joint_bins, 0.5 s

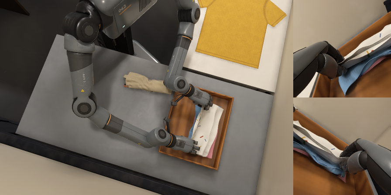R joints 33 48 -56 65 -57 8 122, 678 -191 49, 31 22 -93, 84 39 37, 2, tips 15 51 120, 25 64 124, 6 74 124, -14 67 121. L joints 31 10 -64 74 -28 -80 101, 602 -5 53, 38 10 -92, -84 -39 -39, 1, tips 16 -40 123, 25 -58 124, 6 -57 125, -13 -55 122. Torso joints 724. Base. Camera 522 -340 1165, -14 14 -98, 71 70 0

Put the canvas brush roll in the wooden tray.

165 141 78 125 124 129 175 134 128 107 129 129 140 128 128 131 128 127 134 128 129 129 134 135 148 126 118 134 128 149 129 129 114 129 128 115 128 127 116 126 127 128 128 128
